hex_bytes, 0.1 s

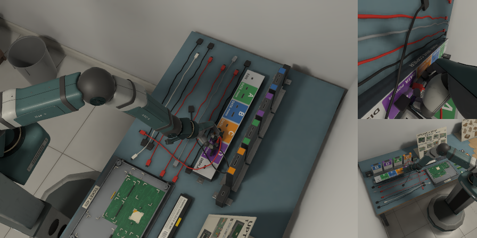R 48 1388 581, 60 63 -49, 45 24 86, 1, tips 16 35 106, 18 59 108, 7 45 63. Base. Camera 1431, -7 89 45, 100 7 0

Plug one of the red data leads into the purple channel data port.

7F58037F7800800800FFF7FF7F780D80080C806800800800800800800
